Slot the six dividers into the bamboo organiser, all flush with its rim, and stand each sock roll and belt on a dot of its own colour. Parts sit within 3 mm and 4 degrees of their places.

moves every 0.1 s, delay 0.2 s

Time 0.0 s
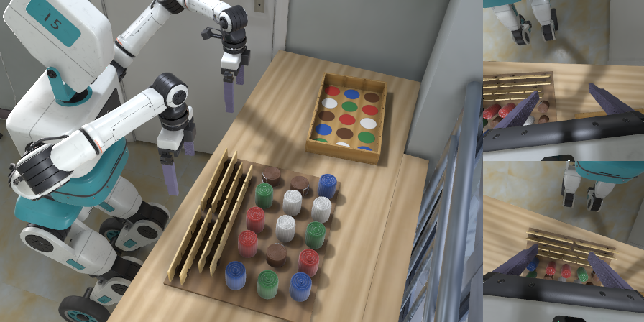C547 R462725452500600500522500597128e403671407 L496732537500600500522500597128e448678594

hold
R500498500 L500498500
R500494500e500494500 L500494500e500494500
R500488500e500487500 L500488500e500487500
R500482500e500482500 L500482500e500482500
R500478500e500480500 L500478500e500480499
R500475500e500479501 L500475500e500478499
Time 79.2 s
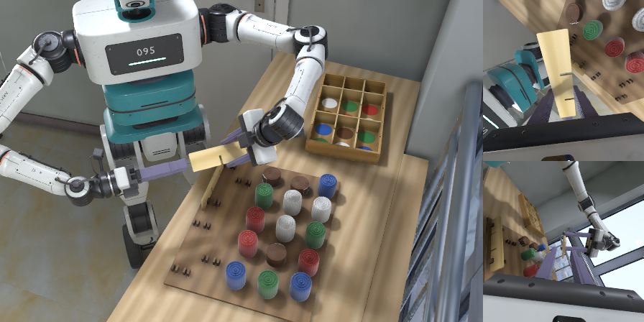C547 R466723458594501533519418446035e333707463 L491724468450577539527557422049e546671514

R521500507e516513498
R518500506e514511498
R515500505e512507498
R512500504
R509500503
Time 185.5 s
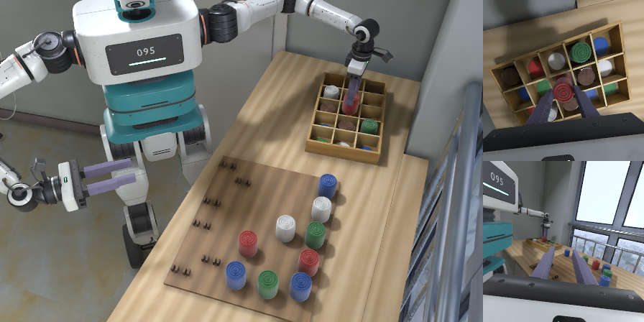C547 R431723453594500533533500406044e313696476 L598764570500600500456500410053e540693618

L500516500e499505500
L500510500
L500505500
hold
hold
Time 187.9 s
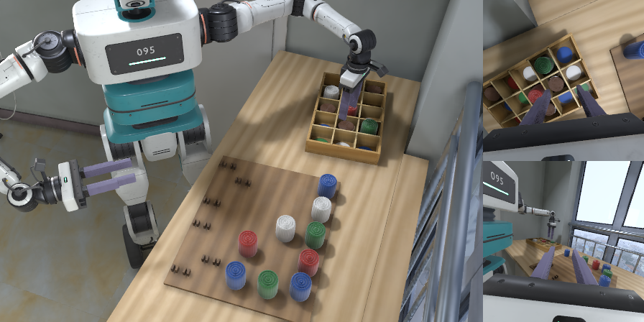C547 R431723453594500533533500406044e313696476 L588756543501600500441500419067e549690607

L482500449499509500500
L482502449500509500500
L483504449499510500500
L483506450499510500500
L483508451499510500500
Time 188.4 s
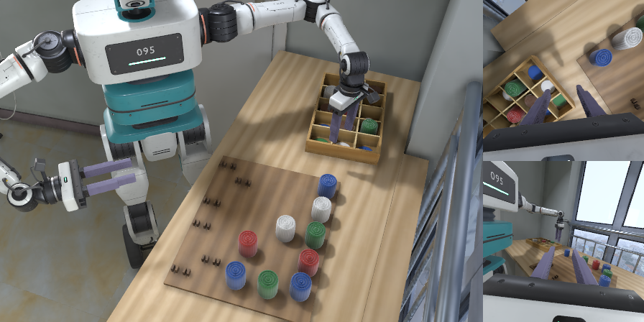C547 R431723453594500533533500406044e313696476 L578755515500600501427501432067e560684588

L483511452499509500500
L484514455499508500500
Re500501500 L488516467500507500500e501496465
L493516479
L498509490499502500500
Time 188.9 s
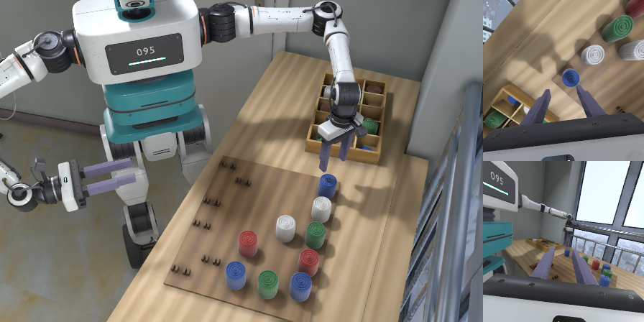C547 R431723453594500533533500406044e313696476 L569761489500600500416500446067e564681562

L499503498499501500500
hold
hold
L500508501
L500515502
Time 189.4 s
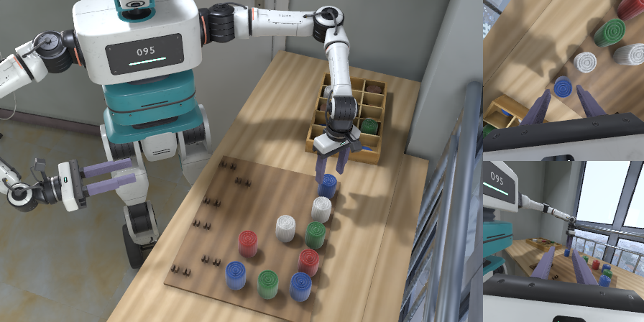C547 R431723453594500533533500406044e313696476 L566765483500600500414500449067e564681556

L501517502
L501515501
L500509500
hold
hold
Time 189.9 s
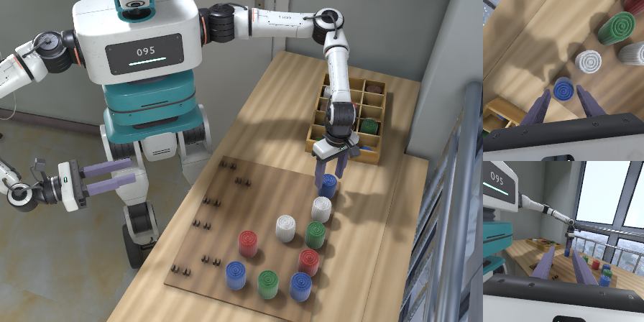C547 R431723453594500533533500406044e313696476 L567772484500600500414500449067e564682555

L500499499500500500484
hold
L500500500
hold
hold
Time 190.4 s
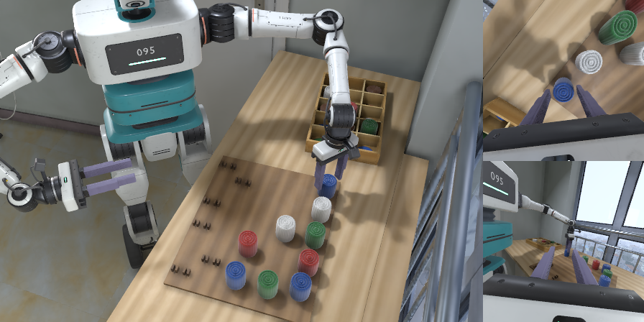C547 R431723453594500533533500406044e313696476 L567773483500600500414500449063e564683555

hold
L500500500500500500497
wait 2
L500489500
L500476500
L500462500
L502454503
L511459514500500500500
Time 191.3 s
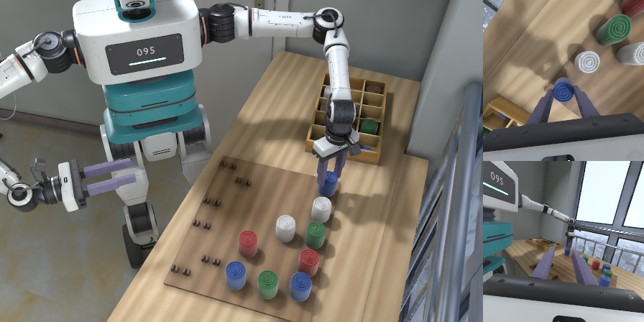C547 R431723453594500533533500406044e313696476 L567768483500600500414500449052e564682556

L522471527
L530484536
L534494540
L536498541500501500500
L536500541
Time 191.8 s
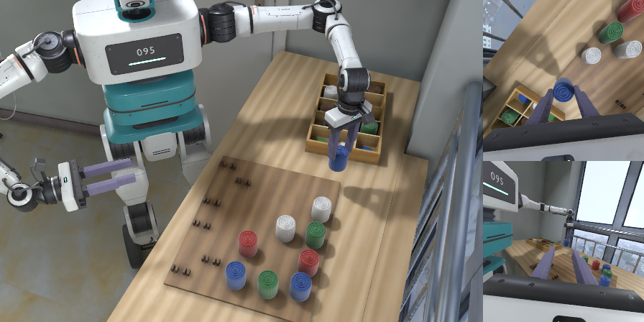C547 R431723453594500533533500406044e313696476 L575749494500600499414500449052e564680569

L535501542
L535502541
L534504540501501500500
L532508537e494506514
L523513527e496506509
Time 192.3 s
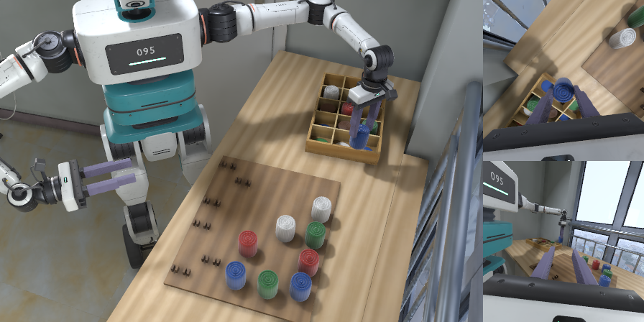C547 R431723453594500533533500406044e313696476 L595749516500600499413499450052e561683584

L514515516e497503505
L506510506e498501501
hold
hold
hold
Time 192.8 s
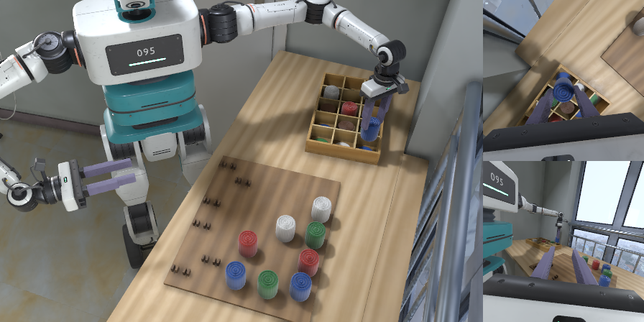C547 R431723453594500533533500406044e313696476 L606755529500600500413499451052e560685588

L500509500
L501518500
L501525499
L500527499
L500525500
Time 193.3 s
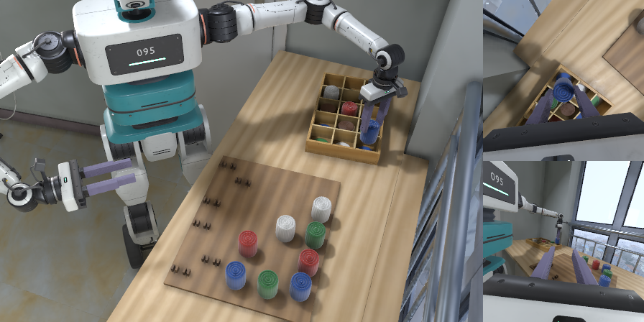C547 R431723453594500533533500406044e313696476 L606759529500600500413500451052e560685588

L500522500
L500516500
L500510500
L500505500
hold
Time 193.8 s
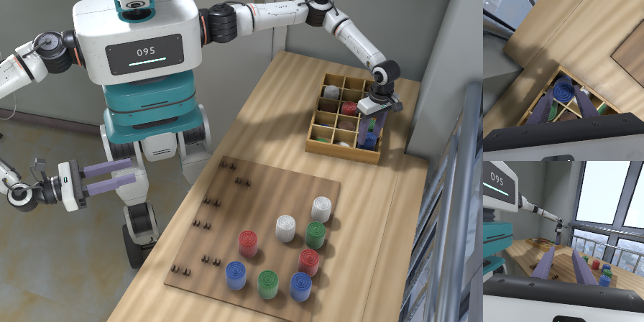C547 R431723453594500533533500406044e313696476 L606772529500600500413500451052e561685586

hold
hold
L500500500500500500515
hold
hold
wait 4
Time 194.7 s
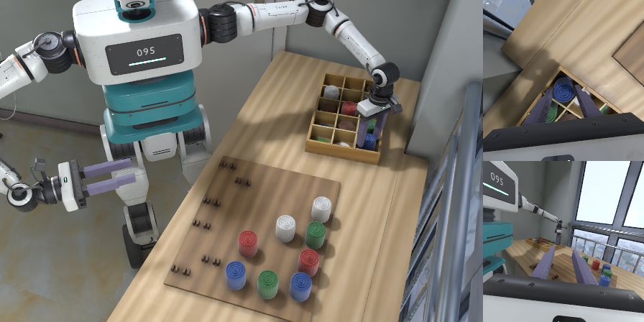C547 R431723453594500533533500406044e313696476 L606773529500600500413500451067e561685585

hold
L500489500
L498479498
L491474489
L481474479500499500500
L473482469
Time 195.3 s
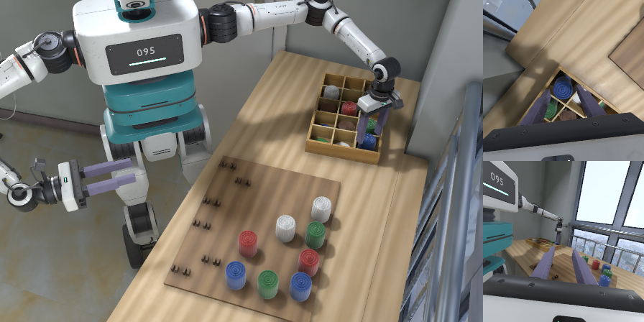C547 R431723453594500533533500406044e313696476 L605767528500600500413500451067e560685586

L469491463500498500500
L467497461
L466500462500499501500
L466501462500499501500
L466500461500498500500e505493471
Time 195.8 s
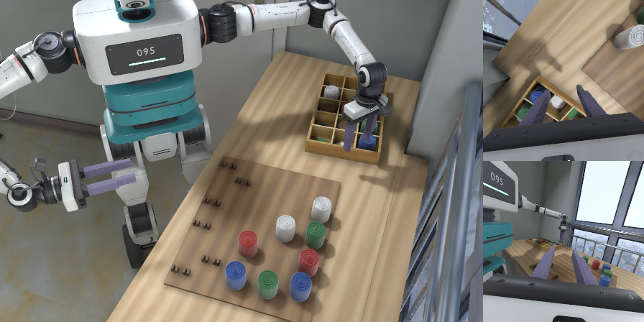C547 R431723453594500533533500406044e313696476 L589760510501600500414500449067e562684581

Re500498500 L466500460e504491468
L466500461500499500500e502493466
L467500461500498500500e500493465
L467500461
L467499461499499501500
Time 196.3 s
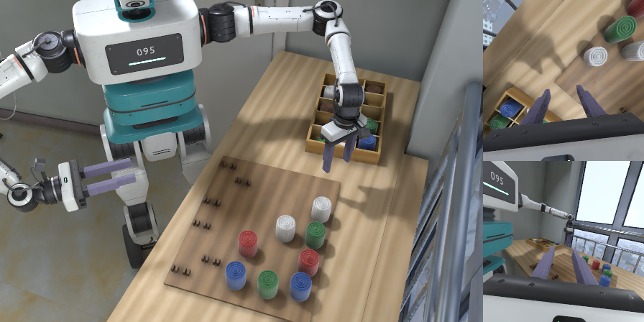C547 R431724453594500533533500406044e313696476 L570761488501600500416501446067e564680564

L466500462499499501500
L466500461499498500500
L467500461
L466500461500499500500
L466501461
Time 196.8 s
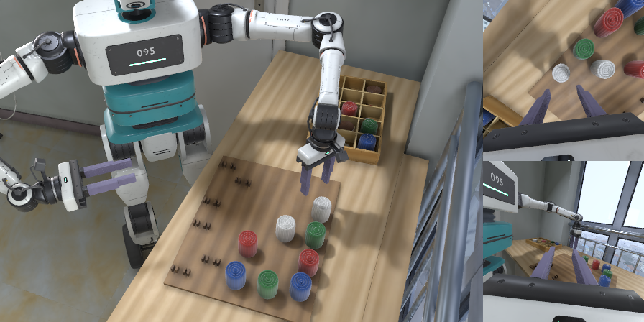C547 R431723453594500533533500406044e313697476 L552761467501600500417500444067e561678542

L468503463499499500500
L471506466499498500500
L477510474
L485512483e488504482
L494508492e494499492
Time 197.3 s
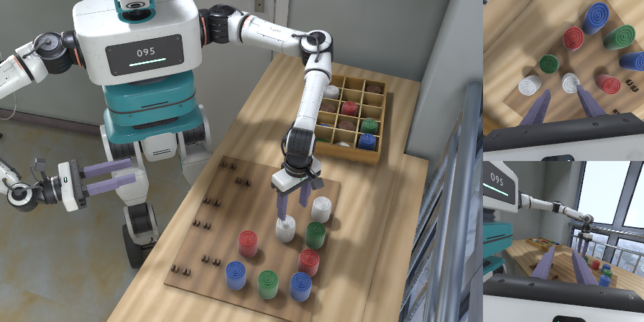C547 R431723453594500533533500406044e313697476 L534763447500600500419501442067e552678520

Le499499499
hold
hold
hold
L500500500
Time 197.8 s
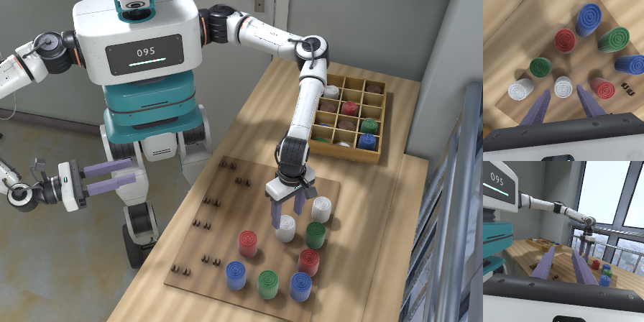C547 R431723453594500533533500406044e313696476 L532765444500600500419500442067e548679515

L500504500
L500511501
L500516502
L500517502
L500512501
hold
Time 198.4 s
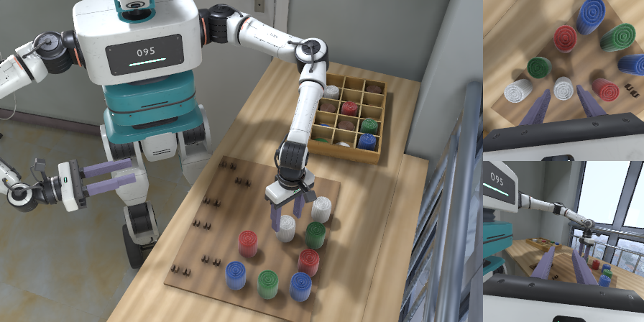C547 R431723453594500533533500406044e313696476 L532770445500600500419500442067e548681515

L499501500
hold
L500500500
L500500500500500500483
hold
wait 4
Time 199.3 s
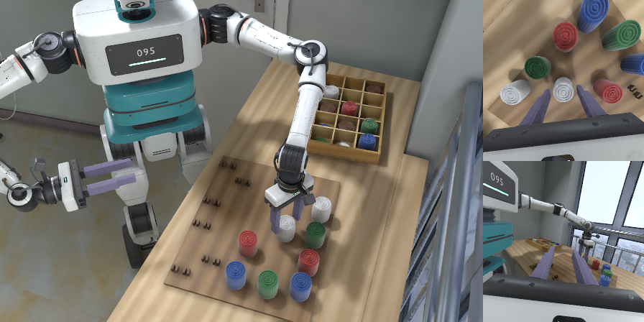C547 R431723453594500533533500406044e313696476 L531773445500600500419500442067e548683515

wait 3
L500500500500500500497
hold
hold
L500489500
L500476500
L500463499
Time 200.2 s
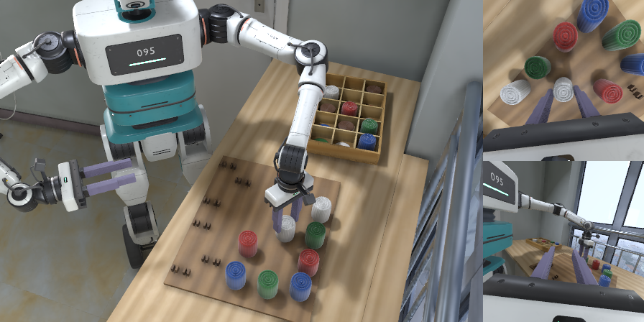C547 R431723453594500533533500406044e313696476 L531772445500600500419500442053e548683515

L502455502
L509459514500499501500
L517469528501498500500
L524483539501498500500
L527493544500498500500
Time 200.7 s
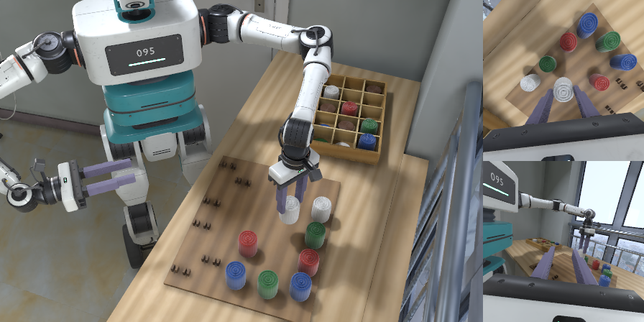C547 R431723453594500533533500406044e313696476 L534752449500600499420500441053e551675520

L528498546500498500500e518499546
L528500546501498501500
L528500545501498501500
L528501546501498500500
L528500546501498500500
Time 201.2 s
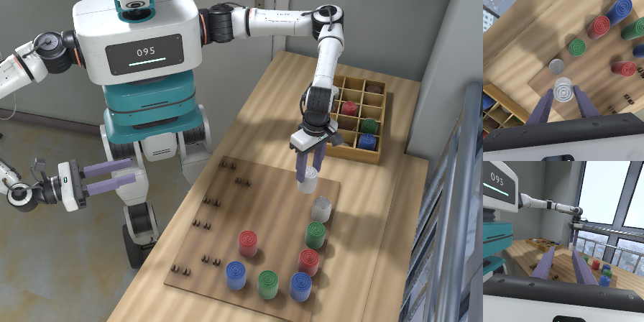C547 R431723453594500533533500406044e313696476 L549749473500600499422499438053e562673544

L528500546501498500500
L528500545501497500500
L528500545
L528500545501498500500
L528500545500498500500
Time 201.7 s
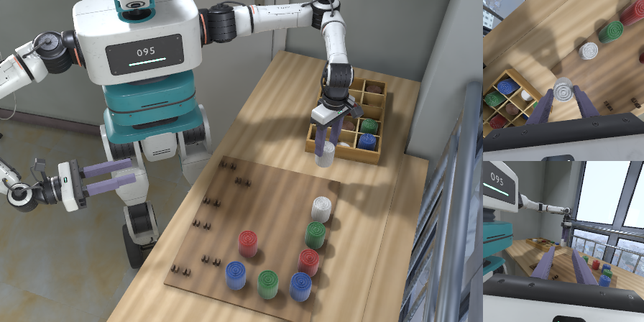C547 R431723453594500533533500406044e313696476 L565749498500600500425500434053e564680571

L528501546500498500500
L528501546501497499500
L527504544e486514529
L525508540501498500500e487514524
L518513529
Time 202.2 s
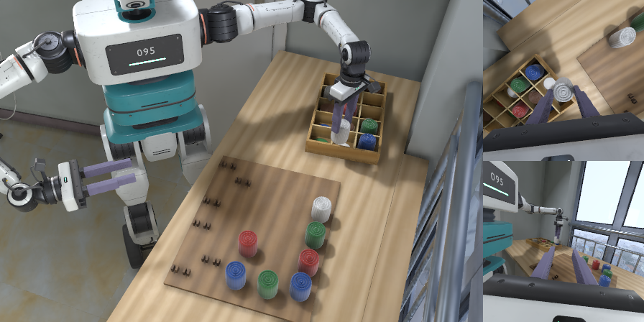C547 R431723453594500533533500406044e313696476 L581749523500600499428500431053e558687593

L510516517
L504510507
L501503502
hold
hold
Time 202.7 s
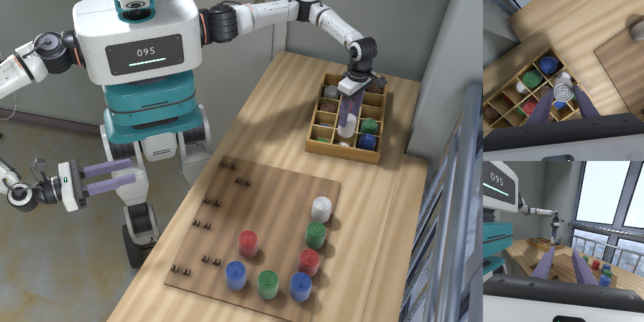C547 R431723453594500533533500406044e313696476 L587755534500600500428500430053e553691601

L500509499
L501519499
L501525500
L500527500
L500526500
L500523500e500503499
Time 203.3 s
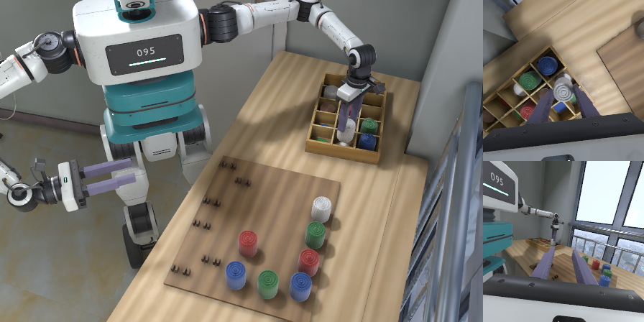C547 R431723453594500533533500406044e313696476 L588762534500600500428500430053e554691601

L500517500
L500510500
L500505500
hold
hold
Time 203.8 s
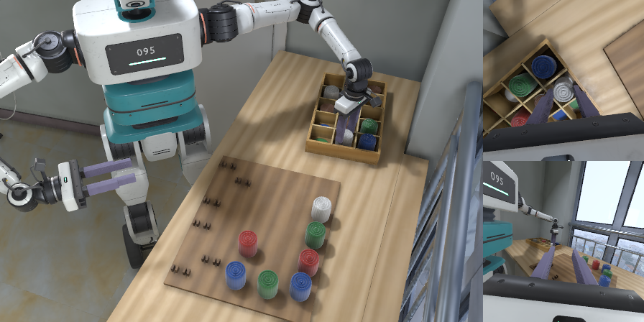C547 R431723453594500533533500406044e313696476 L588773534500600500428500430053e554691600

hold
L500501500500500500514
hold
hold
hold
hold
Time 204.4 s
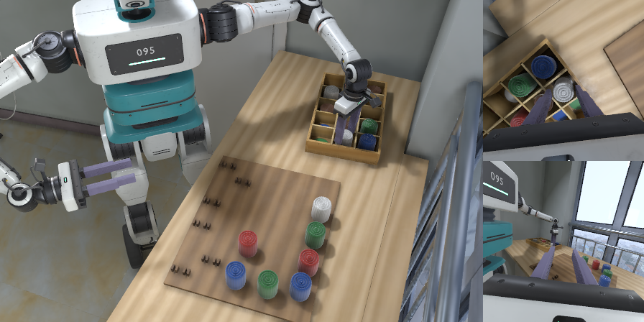C547 R431723453594500533533500406044e313696476 L588773534500600500429500430067e554691600

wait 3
L500489500
L499478498
L495471486500502500500
L490470473500504500500
L486475462500506500500
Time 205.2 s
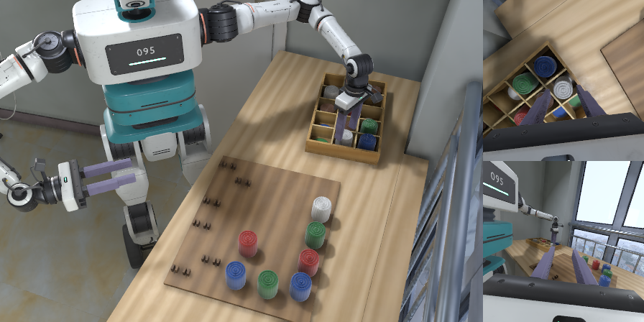C547 R431723453594500533533500406044e313696476 L587767533500600500428500430067e554691600

L484483456500507500500
L482489452500508500500
L482493451500508500500
L482497451500508500500
L481499451500508501500
